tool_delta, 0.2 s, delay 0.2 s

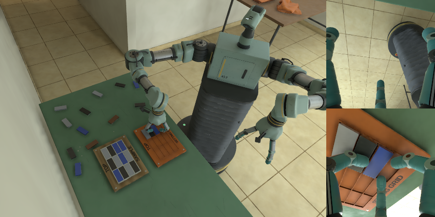R 42 1011 708, 0 100 0, 83 0 55, 39, tips 0 -30 132, 22 14 132, -22 14 132. L 448 753 480, 0 100 0, -96 0 29, 142, tips 0 82 147, 71 -41 147, -71 -41 147. Base. Camera 1830, 6 76 65, 100 -8 0

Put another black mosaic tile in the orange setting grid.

R513501482500500492505t500499500i504501500m496501500 L500500500 B500500500
